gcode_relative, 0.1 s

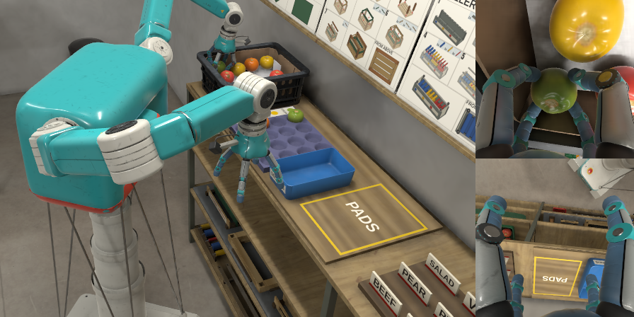R 449 -177 285, 0 0 -100, 0 100 0, 126, tips 0 -73 123, 72 0 123, 0 72 123, -72 0 123. L 133 707 113, -21 3 -98, 97 -15 -21, 48, tips 0 29 123, 30 0 123, 0 -32 123, -32 0 123. Base. Camera 640 -1132 1011, -18 80 -57, 97 25 4

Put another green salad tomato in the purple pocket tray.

T2 G91 G1 X8.7 Y-4.0 Z15.7 A-0.3 B-0.4 C-2.2 S32.5
